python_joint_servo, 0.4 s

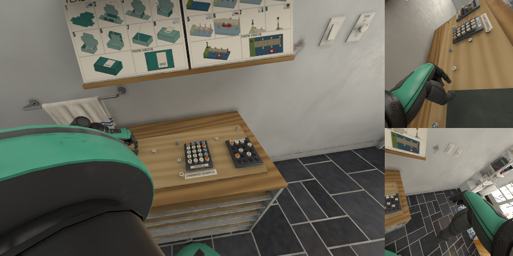R joints 130 29 -71 89 -96 106 -122, 482 -72 1281, 0 0 -100, 100 0 0, 96, tips 15 -12 123, 21 106 124, 4 106 125, -13 107 122, -28 104 102. L joints -36 28 71 104 85 -84 -59, 199 590 829, 2 1 -100, -96 28 -1, 12, tips 14 -27 124, 15 -67 125, 7 -43 74, -10 -41 66, -22 -39 60. Torso joints 224. Base. Head 43 34. Camera 129 60 1284, 51 56 -65, 67 -73 -10
right.servo_j([2.261, 0.510, -1.232, 1.550, -1.671, 1.855, -2.131])
right.gripper.move(0.096)
right.move_thumb(0.015, -0.012, 0.123)
right.move_index(0.021, 0.106, 0.124)
right.move_middle(0.004, 0.106, 0.125)
right.move_ring(-0.013, 0.107, 0.122)
right.move_little(-0.028, 0.104, 0.102)
left.servo_j([-0.624, 0.497, 1.236, 1.818, 1.481, -1.469, -1.032])
left.gripper.move(0.012)
left.move_thumb(0.014, -0.027, 0.124)
left.move_index(0.015, -0.067, 0.125)
left.move_middle(0.007, -0.043, 0.074)
left.move_ring(-0.010, -0.041, 0.066)
left.move_little(-0.022, -0.039, 0.060)
torso.move(0.224)
base.move(0.000, 0.000, 0.000)
head.move(0.750, 0.601)

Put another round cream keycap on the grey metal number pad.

left.servo_j([-0.802, 0.370, 1.399, 1.697, 1.658, -1.774, -1.614])
left.gripper.move(0.013)
left.move_thumb(0.015, -0.028, 0.124)
left.move_index(0.015, -0.066, 0.125)
left.move_middle(0.007, -0.043, 0.073)
left.move_little(-0.021, -0.039, 0.060)
